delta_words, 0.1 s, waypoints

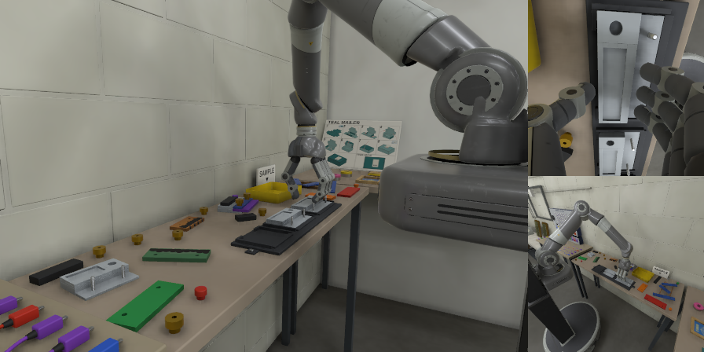R 135 233 1065, 4 100 -2, 89 -4 -46, 51, tips 0 -38 176, 30 36 178, 0 36 178, -30 37 178. Base. Camera 1085, 0 17 99, 100 -1 0

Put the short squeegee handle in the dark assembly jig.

R up 10 tipright 1 open 2t500499500m500500500r500500500 B500500500
